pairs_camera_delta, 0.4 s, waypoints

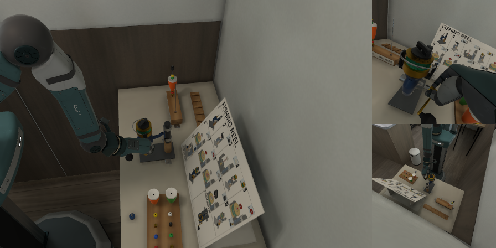R -152 100 1039, 4 36 93, 100 -6 -2, 0, tips 21 42 122, 15 66 124, 7 45 63. Base. Camera 973, 4 -63 -77

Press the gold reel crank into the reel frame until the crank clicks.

position x=+0 y=+1 z=+0 rotation rx=-0.1 ry=+0.0 rz=+0.0 thumb thumb_x=-1 thumb_y=+35 thumb_z=-22 index index_x=+13 index_y=-53 index_z=-36 middle middle_x=+0 middle_y=+0 middle_z=+0 | base forward=+0 left=+0 turn_left=+0.0
